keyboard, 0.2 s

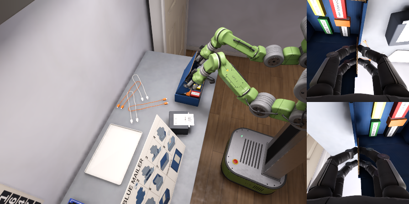R 199 865 979, -50 85 19, -37 -1 -93, 0, tips 18 -5 145, 18 7 145, -18 7 146, -18 -5 146. L 128 867 778, -50 85 17, -30 2 -95, 0, tips 19 4 146, 18 -8 146, -18 -7 145, -18 5 145. Base. Camera 1036, -7 79 61, 100 9 0

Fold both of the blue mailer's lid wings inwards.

R> d16 f18 s6 i4 j12 L> d16 f18 s7 i4 j11
